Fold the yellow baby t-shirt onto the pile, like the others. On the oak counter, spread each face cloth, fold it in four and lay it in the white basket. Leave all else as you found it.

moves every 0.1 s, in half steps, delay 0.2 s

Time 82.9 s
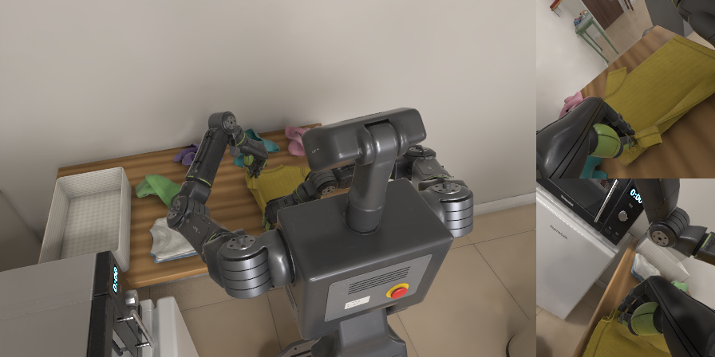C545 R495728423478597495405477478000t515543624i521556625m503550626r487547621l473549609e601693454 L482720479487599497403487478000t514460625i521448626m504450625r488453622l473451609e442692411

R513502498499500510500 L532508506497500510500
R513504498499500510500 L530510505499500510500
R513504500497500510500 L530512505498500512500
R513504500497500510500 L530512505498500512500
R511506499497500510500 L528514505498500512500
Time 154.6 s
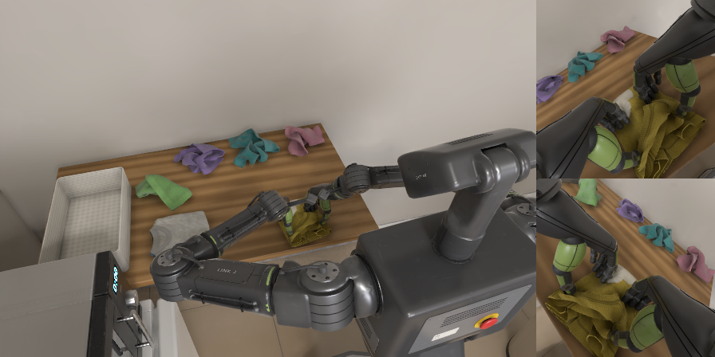C545 R527733444487598482441507580062t515508625i521585625m504585625r488585622l472584610e625690441 L508734436522598495507493400058t515490625i521415625m504418625r488417622l471415610e445676359

R506500494499500502500t500506502i500507498r499510497 L502500492t502499501i500491497m500485497r500490498
R506498494501500503500t500508502i501490504m501502500r499493502 L502498492t500488503i501510503m500495499r499508503
R506498494i501485505m501497502r500488504 L505498491502500501500t499487503i501515505m500502501r499513504
R507498492i501487504m500494503r500488503 L505498491i501514505m500506503r499512503
R507498492i500491502m500492503r500492502 L503498490t500497501i500510503m500509504
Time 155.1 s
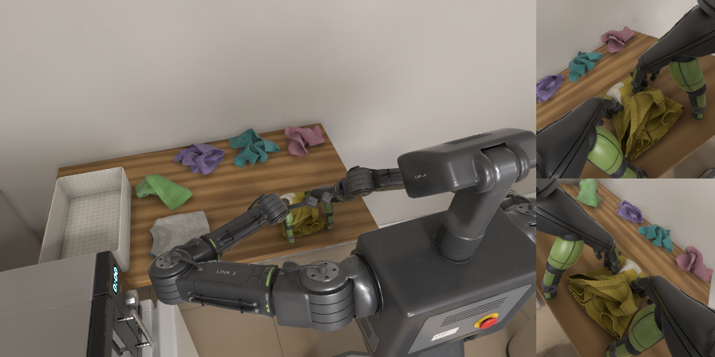C545 R528733442486598484441505580096t515496624i521606623m504611621r487606619l473596607e627691440 L508734434522598496508494400096t516508623i521393622m504387621r488394619l472403606e445677357

R507498492502500501500i500493501m500492502r500495501 L502498492i500508502m500509503r500504501
R507500492i500495501m500492502r500496501 L502498492m499509502
R506500494m500493501 L503500490i500503500m499508501r500501500
R506500494m500494501r500499500 L503500490500500500500m499507501
R507500492r500501500 L503500490t500498500i500498499m500502500r500503500l500501501
